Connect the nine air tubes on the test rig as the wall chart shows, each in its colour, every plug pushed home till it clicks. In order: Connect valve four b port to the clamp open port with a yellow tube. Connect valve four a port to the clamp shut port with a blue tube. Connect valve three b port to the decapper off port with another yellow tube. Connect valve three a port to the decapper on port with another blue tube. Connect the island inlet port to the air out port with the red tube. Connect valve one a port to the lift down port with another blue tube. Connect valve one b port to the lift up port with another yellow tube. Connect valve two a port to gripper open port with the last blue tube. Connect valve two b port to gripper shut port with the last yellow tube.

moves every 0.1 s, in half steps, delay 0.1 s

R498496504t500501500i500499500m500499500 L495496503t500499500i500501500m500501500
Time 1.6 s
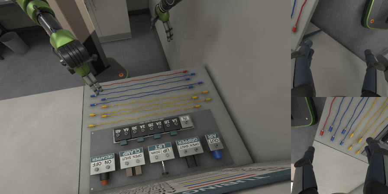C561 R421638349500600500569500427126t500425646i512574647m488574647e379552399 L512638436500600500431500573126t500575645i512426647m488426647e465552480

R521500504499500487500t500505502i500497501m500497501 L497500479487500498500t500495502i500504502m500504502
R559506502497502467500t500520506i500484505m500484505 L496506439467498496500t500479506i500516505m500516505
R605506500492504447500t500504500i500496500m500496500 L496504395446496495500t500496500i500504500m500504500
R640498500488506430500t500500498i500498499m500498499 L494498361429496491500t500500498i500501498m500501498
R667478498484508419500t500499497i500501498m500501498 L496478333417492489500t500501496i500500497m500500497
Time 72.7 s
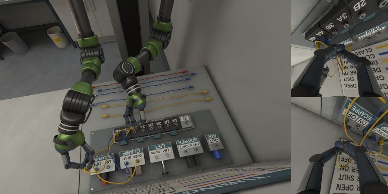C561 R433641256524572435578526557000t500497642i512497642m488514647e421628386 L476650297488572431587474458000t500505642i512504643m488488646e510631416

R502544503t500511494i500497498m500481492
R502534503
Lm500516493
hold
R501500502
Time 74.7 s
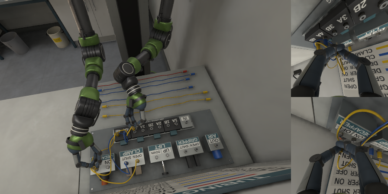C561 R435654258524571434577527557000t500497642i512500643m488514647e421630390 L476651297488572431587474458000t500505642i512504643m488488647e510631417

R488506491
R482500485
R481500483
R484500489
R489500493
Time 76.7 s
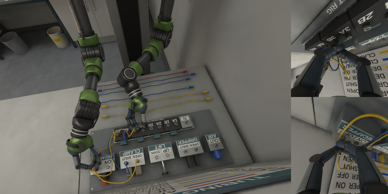C561 R433656256524571433577527557000t500496642i512500643m488514647e421629389 L476659297487570429585471457000t500505642i512504643m488488646e511632419

R501512502t500522485i500486492m500473486 Lt500478486i500515490m500524488
Rt500525482i500484490m500470484 Lt500475483i500517488m500527486
Rt500528479i500482489m500468482 Lt500473481i500519487m500529484
Rt500529478i500482488m500466481 Lt500471479i500519486m500531483
hold
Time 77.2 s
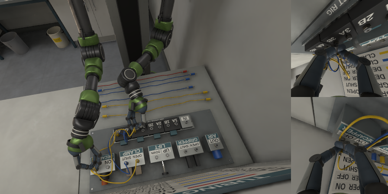C561 R433657256524571433577527557000t500497642i512496641m488513647e421629389 L477660297487570429585471457000t500505642i512507642m488488646e511632419

R502510503 L501510502
R502516503 L501518502
R502524503 L499524503
R502528503 L499528503
R502530503 L501528502
R502530503 L501526502
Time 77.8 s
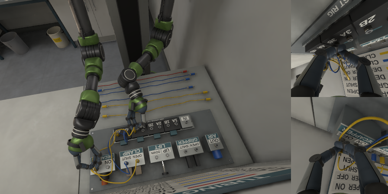C561 R433658257524570433577528557000t500497642i512496641m488513647e421629389 L476661297487569429585471457000t500505642i512507642m488489646e511632419

hold
R501524502m500468483
R501518502 L503514501
R501510502 L503504501
R503506501 L503500501
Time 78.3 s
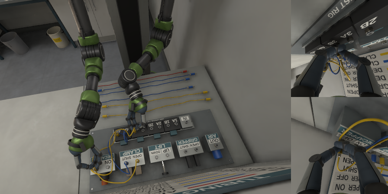C561 R433658257524570433577528557000t500496642i512496641m488512646e421629389 L476662297487569429585471457000t500505642i512507642m488489646e511632419

hold
hold
R501506502
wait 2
R501504502i500484489
Rt500521486i500492494m500476488
R502502503t500503498i500507502m500491497
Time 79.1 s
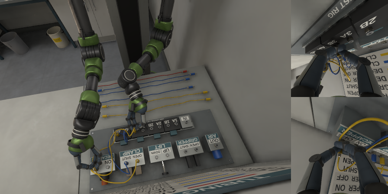C561 R433658256524571434577527557000t500496642i512496641m488512646e421629389 L476662297487570430585472456000t500505642i512507642m488489646e511632419

R504498502t500489503i500518505m500502500
R504492500510500506500t500488504i500519505m500503501
R505482497520498509500t500487504i500519505m500504501
R505470492529498513500t500491502i500516504
R504464491534496514500t500499500m500501500
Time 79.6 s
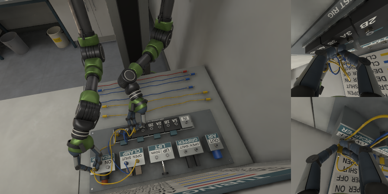C561 R434657256522575438576526559013t500484646i512513646m488515647e422628385 L476662297487570430585472456000t500505642i512507642m488489646e512632419

R504470491532496514500m500499500
R501478495522498510500i500497500
R502488499513498506500i500494499
Rt500501500i500493499
R501496502503500501500
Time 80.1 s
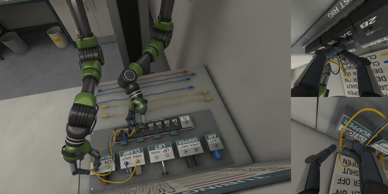C561 R434653255518586452574521564016t500484646i512519648m488515647e423624377 L476662297487570430585472456000t500505642i512507642m488489646e512632419

Rt500504500i500494499m500495500
Rt500505500i500494500m500494500
Rt500505500i500494500m500494500
Rt500505500i500494500m500494500
Rt500505500i500494500m500499500
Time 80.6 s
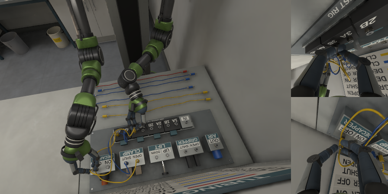C561 R434653255517586453574520565004t500489646i512510647m488510647e423623377 L476662297487570430585472456000t500505642i512507642m488489646e512632419

Rt500501500i500498499m500497499
R500500500t500513493i500488494m500487494
Rt500525484i500479488m500478488
Rt500531478i500473484m500472484
R500504500t500531478i500474485m500470483
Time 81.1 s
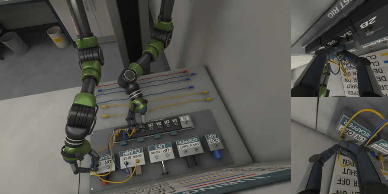C561 R434653255518587453574520565000t500495643i512501644m488510647e423623377 L476662297487570430585472456000t500505642i512507642m488489646e511632419

R499512503t500524484i500484491m500473485
R499524505t500519490i500489495m500477489
R497534507t500514493i500493497m500481491
R497538507t500518490i500490494m500478489
R497538507t500522487i500487492m500476488
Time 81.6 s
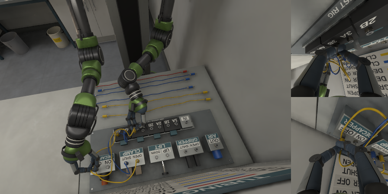C561 R434653255518585451574521564000t500495643i512500644m488509647e423623377 L476662297487570430585472456000t500505642i512507642m488489646e511632419

R494540506t500525484i500484490m500473486
R494542506t500527481i500482489m500471484
R494542506t500528480i500482488m500470483
R494536506
R496526505i500483489
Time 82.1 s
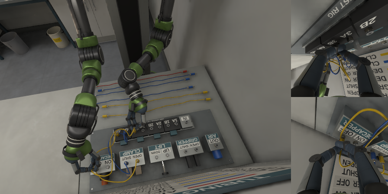C561 R434654255519585451574521564000t500497642i512498642m488509646e423624377 L476662297487570430585472456000t500505642i512507642m488489646e511632419

R496516505
R496514505
hold
hold
hold
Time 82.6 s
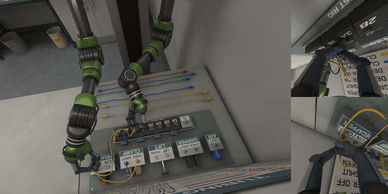C561 R434654255519586452574520564000t500497642i512498642m488510646e423624377 L476662297487570430585472456000t500505642i512507642m488489646e511632419

R496508505t500527482m500470484
R498504504t500519489i500490494m500477489
R497498502t500499499i500508501m500495497
R498496504t500491503i500514504m500502500
R494496510t500480504i500521504m500512500
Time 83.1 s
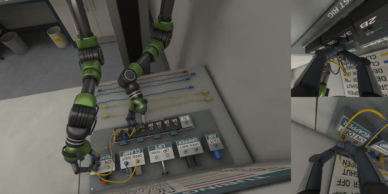C561 R434654255518586453574520565000t500494642i512503643m488511646e423624377 L476662297487570430585472456000t500505642i512507642m488489646e511632419

R492496519t500486504i500512503m500506500
R490492529t500485502i500515502m500513500
R488488538t500497500i500505500m500504500
R491482531t500491499i500512500m500510500
R495476519500502500500t500489499i500513500m500511500
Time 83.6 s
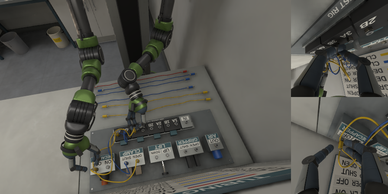C561 R432652260518586453574520564029t500476646i512522647m488523647e422626381 L476662297487570430585472456000t500505642i512507642m488489646e511632419

R502476508504508491500
R510476501507518480500t500494500
R518482499512534465500
R525490499516550453500
R533496497521566446500
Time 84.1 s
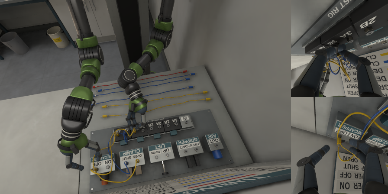C561 R433649261523586454583508556050t500466645i512533647m488533647e422625380 L476662297487570430585472456000t500505642i512507642m488489646e511632419

R535498496523576444500
R536498495523578449500
R536498497522576454500
R530498499519564465500
R521500499514548477500
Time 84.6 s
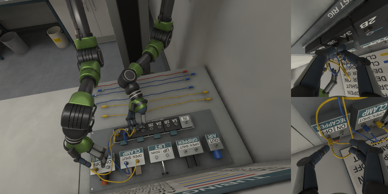C561 R441649259529583452595468503050t500466645i512533647m488533647e426618369 L476662297487570430585472456000t500505642i512507642m488489646e512632419

R512516500509530488500
R507536500
R503546501
R503544501
R502536503
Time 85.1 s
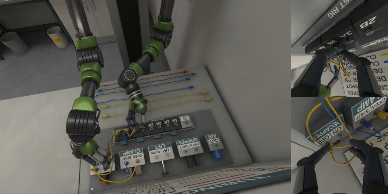C561 R442654259528583451592463489050t500466645i512533647m488533647e427617368 L476662297487570430585472456000t500505642i512507642m488489646e512632419

R501526502
R495516499
R486506492
R473500486
R465500481
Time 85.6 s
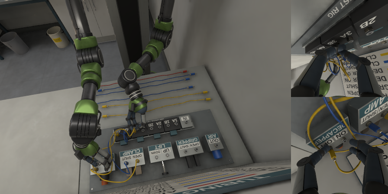C561 R440658258528583451592463489049t500467645i512533647m488533647e426617368 L476662297487570430585472456000t500505642i512507642m488489646e512632419

R459500478
R458496476
R466484483t500496501
R480466491
R497448502t500494501
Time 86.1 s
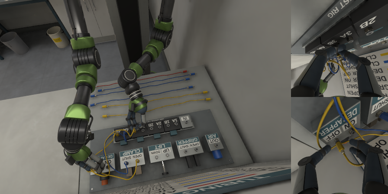C561 R434658254528583452592463489046t500470645i512533647m488533647e424615365 L476662297487570430585472456000t500505642i512507642m488489646e512632419

R507436508t500493501
R510446508t500493500
Rt500493500
Rt500497500
Rt500502500
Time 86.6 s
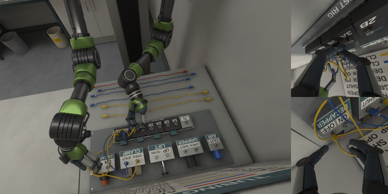C561 R435649255528583451592463489054t500462646i512533647m488533647e424614364 L476662297487570430585472456000t500505642i512507642m488489646e512632419

hold
R501498502
R499498503499494503500i500499500m500499500
R499498505497484507500t500510498i500492499m500492499
R496500509490468515500t500504500i500496500m500497500
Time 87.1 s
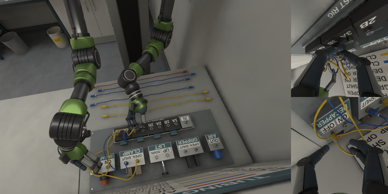C561 R435649255528583452593464492047t500467645i512531647m488531647e424614364 L476662297487570430585472456000t500505642i512507642m488489646e512632419

R494500513485450525500t500505500i500496500m500496500
R491500517482434536500t500509499i500493499m500493499
R489500521479424547500t500503500i500497500m500497500
R490500522476422554500t500504500i500495500m500496500
R490500522477424558500t500503500i500498500m500498500
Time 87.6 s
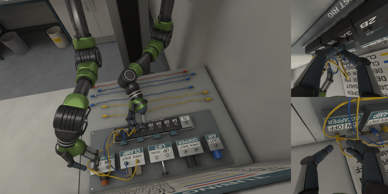C561 R433649258528585455593489536033t500475645i512524646m488525646e423621373 L476662297487570430585472456000t500505642i512507642m488489646e512632419

R493500520479436554500t500513496i500490498m500490498
R495500515483452545500t500502500i500497500m500498500
R499504505488468530500t500501501i500497501m500497501
R506512490492482519500t500506499i500495499m500495499
R510516478t500521491i500484494m500483494
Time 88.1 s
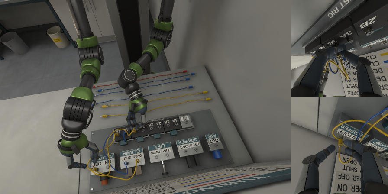C561 R432650260518587453574519564020t500482645i512518646m488519646e422625380 L476662297487570430585472456000t500505642i512507642m488489646e511632419

R513518471t500502499i500497499m500497499
R511514475t500505499i500494499m500495499
R509510483t500489506i500507504m500506504
Rt500497504i500501503m500501503
Rt500498503i500500502m500505502
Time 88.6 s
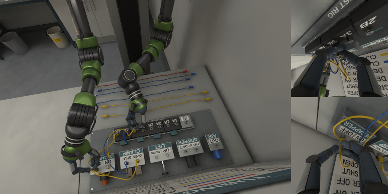C561 R434653255517587453573521565008t500488644i512512645m488513645e423624377 L476662297487570430585472456000t500505642i512507642m488489646e512632419

Rt500503501i500496501
Rt500505500i500495500
Rt500505500i500500499
Rt500505500i500500499
R502498499t500502499i500495499m500498500
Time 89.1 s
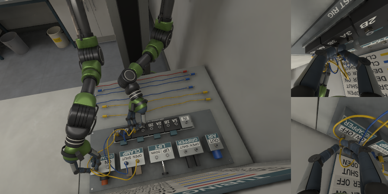C561 R434653255517586453573521565006t500491645i512512647m488517646e423623377 L476662297487570430585472456000t500505642i512507642m488489646e511632419

Rt500504498i500493499m500496499
Ri500493498
hold
R500500500t500502499
R500504500
R501512502
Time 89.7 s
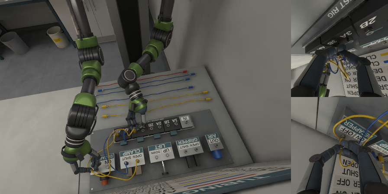C561 R434653255517587453573521565001t500494644i512510647m488514646e423623377 L476662297487570430585472456000t500505642i512507642m488489646e511632419

R499524503
R499532503
R498538504
R499542505
R499546505
